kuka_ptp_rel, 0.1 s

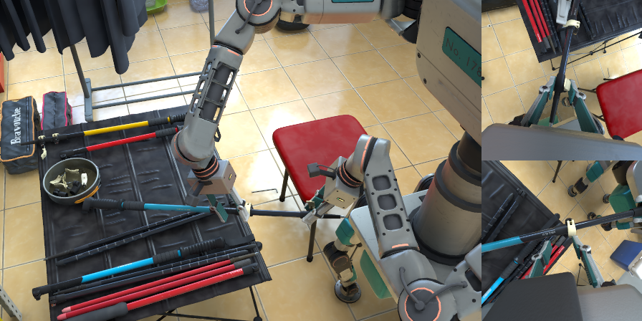R joints 98 19 -134 69 148 -67 172, 559 -190 165, -31 15 -94, -78 52 34, 50. L joints 56 4 -92 109 60 -109 106, 377 -113 200, 32 -24 -92, -51 -86 4, 30. Torso joints 203. Camera 771 527 1166, -21 -65 -73, -95 30 0

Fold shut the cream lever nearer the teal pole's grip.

R: PTP_REL {A1 -0.50, A2 0.07, A3 0.43, A4 -0.30, A5 -0.45, A6 -0.10, A7 0.07}
R: GRIP(49.9)
L: GRIP(0.0)
